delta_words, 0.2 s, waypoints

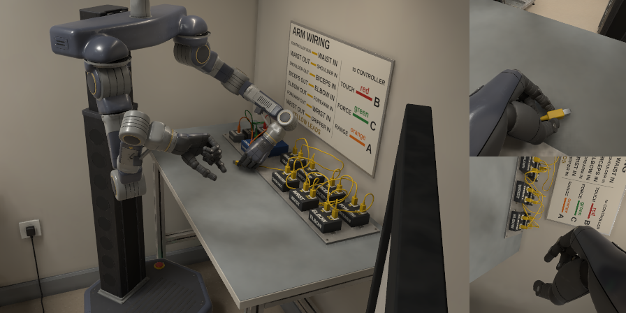R -25 586 1128, 74 53 -41, 49 0 87, 19, tips 15 23 125, 16 71 125, 6 43 74, -10 40 66, -21 39 60. L 51 823 1667, -51 78 35, 43 -12 90, 2, tips 15 -33 124, 16 -56 125, 6 -44 71, -10 -41 63, -21 -39 57. Base. Camera 1637, 1 43 90, 100 -3 0

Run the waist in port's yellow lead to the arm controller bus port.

R right 0 close 1t500499499i500499500m500500500r500500500l500500500 L up 8 tipnear 1 close 2t501491498i502509497m500500498r500500498l501499499 B500500500
